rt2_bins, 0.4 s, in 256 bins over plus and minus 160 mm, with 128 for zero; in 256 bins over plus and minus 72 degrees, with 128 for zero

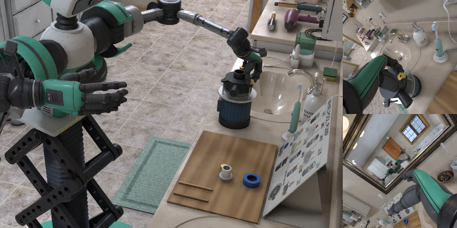R 426 -334 585, 31 95 -4, 95 -31 6, 96, tips 15 -12 123, 21 106 124, 4 106 125, -13 107 122, -28 104 102. L 463 538 227, -1 0 -100, -24 -97 1, 17, tips 17 -32 123, 24 -63 125, 6 -65 124, -10 -40 63, -21 -39 56. Base. Camera 1016 -1106 1077, -41 75 -51, 87 50 4

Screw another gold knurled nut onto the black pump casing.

0 128 128 128 128 128 128 0 128 128 128 128 128 128 128 128 128 128 128 128 128 128 128 127 128 127 127 128 47 249 128 125 127 128 130 128 128 130 128 128 128 126 128 128 127 128 128 128
